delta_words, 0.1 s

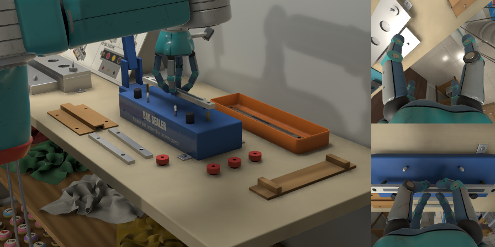R -30 394 1262, -1 100 -1, -19 -1 -98, 20, tips 0 -17 122, 17 0 122, 0 17 122, -16 0 123. L -423 304 1494, 0 100 0, 63 0 -78, 126, tips 0 73 123, 73 0 123, 0 -73 123, -73 0 123. Camera 495, -1 35 94, 100 2 0

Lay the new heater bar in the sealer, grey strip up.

R left 1 down 3 near 1 close 15t500515492i478500488m500477487r524500486 L tipaway 0
